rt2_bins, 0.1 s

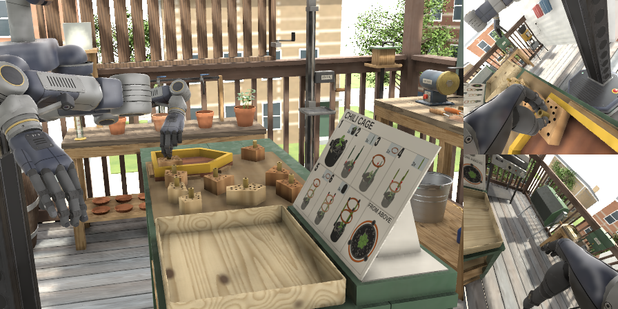R 323 -573 249, 3 -3 -100, 78 -63 5, 96, tips 15 -12 123, 21 106 124, 4 106 125, -13 107 122, -28 104 102. L 348 334 98, -2 -7 -100, 14 99 -7, 8, tips 15 -36 124, 24 -59 125, 7 -59 126, -10 -43 56, -22 -42 51. Base. Camera 657 -1353 559, -5 96 -27, 100 4 -3

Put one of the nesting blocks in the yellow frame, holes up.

0 128 128 128 128 128 128 0 128 128 128 128 128 128 128 128 128 128 128 128 128 128 128 128 129 127 128 128 128 255 128 128 128 128 128 128 128 128 128 128 128 128 128 128 128 128 128 128
